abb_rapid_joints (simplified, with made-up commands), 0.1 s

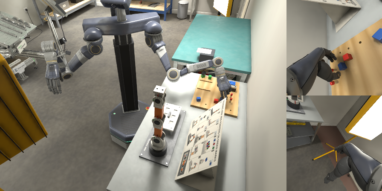R joints 84 60 -30 112 69 -115 -2, 348 -437 259, 0 0 -100, 100 0 0, 96, tips 15 -12 123, 21 106 124, 4 106 125, -13 107 122, -28 104 102. L joints 25 57 58 70 -10 -87 -96, 467 617 76, 6 34 -94, -98 21 1, 44, tips 15 -18 125, 23 -77 126, 6 -76 125, -10 -40 66, -21 -39 59. Torso joints 503. Base. Camera 1328 -74 972, -73 11 -67, 18 98 -3
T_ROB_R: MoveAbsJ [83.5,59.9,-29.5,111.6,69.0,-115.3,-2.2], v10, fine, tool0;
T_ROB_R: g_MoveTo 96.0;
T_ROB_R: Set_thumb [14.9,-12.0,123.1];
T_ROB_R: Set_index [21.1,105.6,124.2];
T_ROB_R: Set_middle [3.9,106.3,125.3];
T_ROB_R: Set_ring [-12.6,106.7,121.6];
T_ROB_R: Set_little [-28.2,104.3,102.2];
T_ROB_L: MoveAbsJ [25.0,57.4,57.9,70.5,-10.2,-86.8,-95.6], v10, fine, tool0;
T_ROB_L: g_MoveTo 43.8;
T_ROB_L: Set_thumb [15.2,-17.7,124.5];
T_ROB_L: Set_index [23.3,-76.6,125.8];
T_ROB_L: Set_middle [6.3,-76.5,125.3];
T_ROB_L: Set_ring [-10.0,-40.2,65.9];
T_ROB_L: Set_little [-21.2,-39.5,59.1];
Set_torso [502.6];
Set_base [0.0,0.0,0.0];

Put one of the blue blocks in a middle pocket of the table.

T_ROB_L: MoveAbsJ [24.9,55.7,58.5,69.5,-8.9,-84.7,-96.3], v100, fine, tool0;
T_ROB_L: g_MoveTo 35.0;
T_ROB_L: Set_thumb [15.2,-23.1,124.5];
T_ROB_L: Set_index [23.3,-70.7,125.8];
T_ROB_L: Set_middle [6.3,-71.6,125.3];
T_ROB_L: Set_ring [-10.1,-40.6,65.9];
T_ROB_L: Set_little [-21.0,-39.5,59.1];
